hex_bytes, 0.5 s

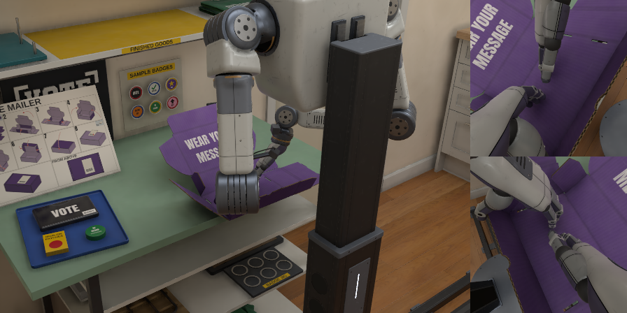R 128 901 1493, 32 84 -44, -87 45 21, 30, tips 55 104 74, 27 143 97, 4 154 101, -18 145 98, -40 122 86. L 16 912 1420, 3 97 -23, 19 -23 -95, 96, tips 17 23 117, 21 -114 119, 4 -115 121, -12 -116 116, -28 -113 96. Base. Camera 1766, 0 47 88, 100 0 0

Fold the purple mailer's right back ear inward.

8757E8671800800800C6D8008008008008008007FF7F380780980A7F38008008007F77AF89D7C57EB80F0007EA7F8807800800800800800800800800800800800800800800800
